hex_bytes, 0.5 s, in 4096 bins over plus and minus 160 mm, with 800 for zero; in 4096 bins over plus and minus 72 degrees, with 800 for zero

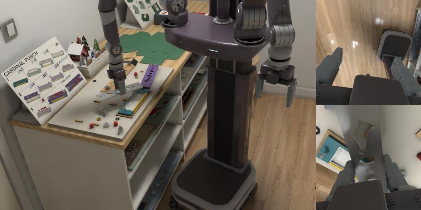R -254 946 1541, 0 100 0, -45 0 89, 56. L 334 708 1037, 0 100 0, -80 0 60, 94. Base. Camera 1048, -4 56 83, 100 7 0

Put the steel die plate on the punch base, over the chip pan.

5736758927FD8023D88427FF7FC801800800800000800800800
